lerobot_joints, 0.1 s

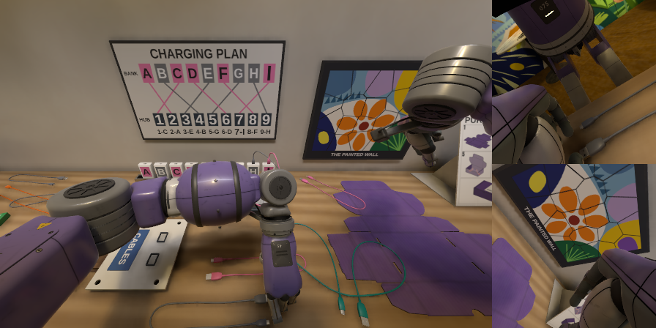R joints 156 61 -113 114 52 -99 49, 530 -387 252, -8 -60 -79, 96 -26 11, 13, tips 15 27 125, 15 66 125, 6 43 75, -10 40 66. L joints 109 11 -89 90 114 -92 -95, 358 -51 25, 0 0 -100, 100 10 0, 12, tips 17 -28 107, 18 -66 108, 6 -43 75, -10 -40 66. Torso joints 341. Base. Head 0 33. Camera 199 0 442, 84 0 -54, 0 -100 0
{"right_j1.pos": 156.1, "right_j2.pos": 61.3, "right_j3.pos": -112.6, "right_j4.pos": 113.5, "right_j5.pos": 52.4, "right_j6.pos": -98.9, "right_j7.pos": 48.6, "right_grip.pos": 14, "right_thumb_x.pos": 15.2, "right_thumb_y.pos": 26.7, "right_thumb_z.pos": 124.6, "right_index_x.pos": 15.3, "right_index_y.pos": 66.3, "right_index_z.pos": 125.3, "right_middle_x.pos": 5.9, "right_middle_y.pos": 43.3, "right_middle_z.pos": 74.6, "right_ring_x.pos": -9.6, "right_ring_y.pos": 40.2, "right_ring_z.pos": 66.0, "left_j1.pos": 108.8, "left_j2.pos": 10.8, "left_j3.pos": -88.7, "left_j4.pos": 90.4, "left_j5.pos": 113.6, "left_j6.pos": -92.1, "left_j7.pos": -94.6, "left_grip.pos": 13, "left_thumb_x.pos": 17.1, "left_thumb_y.pos": -27.6, "left_thumb_z.pos": 106.5, "left_index_x.pos": 17.5, "left_index_y.pos": -66.4, "left_index_z.pos": 108.0, "left_middle_x.pos": 6.2, "left_middle_y.pos": -43.3, "left_middle_z.pos": 74.6, "left_ring_x.pos": -10.2, "left_ring_y.pos": -40.2, "left_ring_z.pos": 65.7, "t1.pos": 341.5, "forward.pos": 0.0, "left.pos": 0.0, "turn_left.pos": 0.0, "pan.pos": -0.1, "tilt.pos": 32.7}

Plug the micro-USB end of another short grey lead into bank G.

{"right_j1.pos": 156.1, "right_j2.pos": 61.3, "right_j3.pos": -112.6, "right_j4.pos": 113.5, "right_j5.pos": 52.4, "right_j6.pos": -98.9, "right_j7.pos": 48.6, "right_grip.pos": 14, "right_thumb_x.pos": 15.5, "right_thumb_y.pos": 27.3, "right_thumb_z.pos": 124.7, "right_index_x.pos": 14.3, "right_index_y.pos": 67.3, "right_index_z.pos": 125.1, "right_middle_x.pos": 5.8, "right_middle_y.pos": 43.1, "right_middle_z.pos": 74.5, "right_ring_x.pos": -9.6, "right_ring_y.pos": 40.2, "right_ring_z.pos": 65.9, "left_j1.pos": 106.9, "left_j2.pos": 12.1, "left_j3.pos": -89.8, "left_j4.pos": 91.0, "left_j5.pos": 111.7, "left_j6.pos": -91.4, "left_j7.pos": -96.2, "left_grip.pos": 13, "left_thumb_x.pos": 17.9, "left_thumb_y.pos": -27.5, "left_thumb_z.pos": 106.1, "left_index_x.pos": 17.2, "left_index_y.pos": -65.9, "left_index_z.pos": 107.5, "left_middle_x.pos": 5.7, "left_middle_y.pos": -43.8, "left_middle_z.pos": 74.0, "left_ring_x.pos": -10.2, "left_ring_y.pos": -40.4, "left_ring_z.pos": 65.0, "t1.pos": 341.5, "forward.pos": 0.0, "left.pos": 0.1, "turn_left.pos": 0.0, "pan.pos": -0.1, "tilt.pos": 32.7}
